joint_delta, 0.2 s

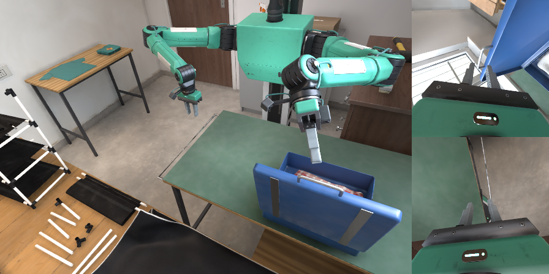R joints 107 51 -110 117 -84 79 -114, 509 -234 912, 0 0 -100, -5 -100 0, 35. L joints 104 36 -85 68 48 -80 -48, 853 379 1180, 69 42 -59, -65 0 -76, 28. Torso joints 558. Base. Camera 1295 409 1610, -61 -45 -65, -51 85 -11

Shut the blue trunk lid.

L498498500493499505497500 B500500500
